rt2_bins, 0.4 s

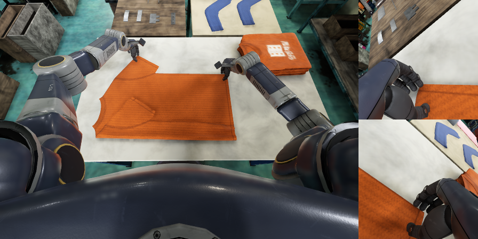R 596 -247 826, -1 0 -100, 100 1 -1, 31, tips 15 24 124, 21 70 125, 4 70 125, -12 71 122, -28 73 109. L 731 254 823, 0 0 -100, -100 0 0, 32, tips 15 -23 124, 21 -70 125, 4 -71 125, -12 -71 122, -28 -73 109. Base. Head 0 69. Camera 91 0 1453, 36 0 -93, 0 -100 0

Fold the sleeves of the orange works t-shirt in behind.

0 128 128 119 128 128 128 171 128 128 128 128 128 128 128 128 128 128 128 128 128 128 128 128 128 122 128 128 128 170 128 128 128 128 128 128 128 128 128 128 130 128 128 129 128 128 128 128 128 128
